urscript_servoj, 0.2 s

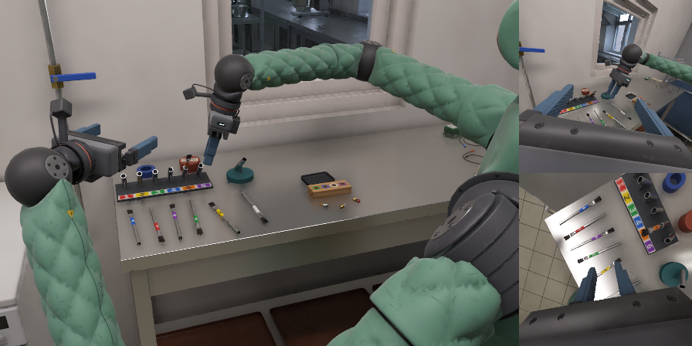R joints 97 31 -86 111 -95 81 43, 729 42 156, 25 20 -95, 62 -78 0, 32. L joints 34 41 3 114 -66 71 -36, 703 307 299, 27 -96 -7, -96 -26 -8, 110. Torso joints 552. Camera 41 836 618, 51 -74 -44, -83 -56 0
servoj([1.6903, 0.5338, -1.5005, 1.9339, -1.6535, 1.4156, 0.7425]) # right
rq_move(181) # right
servoj([0.5991, 0.7219, 0.0462, 1.9923, -1.1571, 1.2404, -0.6213]) # left
rq_move(0) # left
set_torso([0.552])

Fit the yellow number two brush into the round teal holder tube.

servoj([1.6581, 0.5478, -1.4683, 1.9539, -1.5887, 1.3796, 0.4529]) # right
